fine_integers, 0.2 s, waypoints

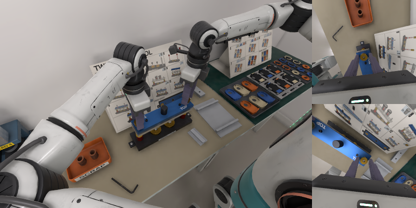R 444 -5 147, 0 1 -100, 42 -91 -1, 39. L 451 220 146, 0 0 -100, 99 -12 0, 39. Base. Camera 157 343 605, 54 -37 -76, -54 -84 2
44374,-517,14700,-30619,-6723,25,3888,45133,22001,14617,23429,20846,16,3888,0,0,0

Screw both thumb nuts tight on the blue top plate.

44348,-469,14743,-28960,-12238,20,0,45119,22010,14602,19239,24776,31,0,-25,5,5
